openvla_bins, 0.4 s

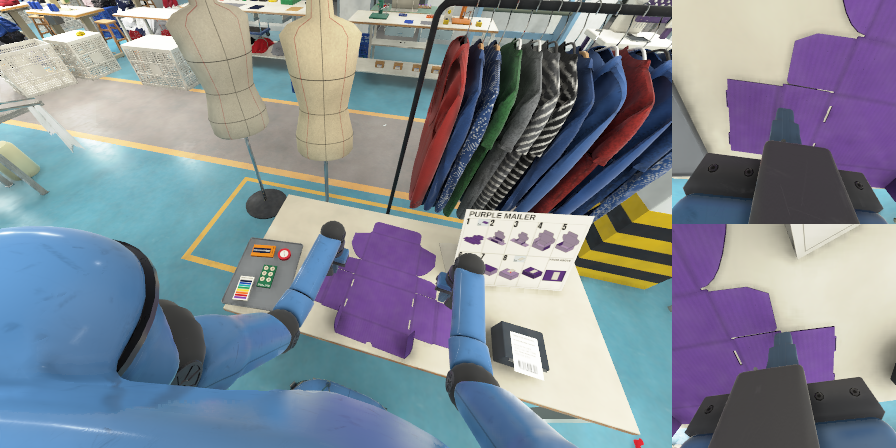R 380 262 870, -1 63 78, 94 27 -20, 0. L -5 170 928, 2 64 77, 94 25 -23, 0. Camera 882, 0 -63 -78

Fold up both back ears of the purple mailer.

140 128 155 128 127 129 0 129 111 178 128 128 128 1
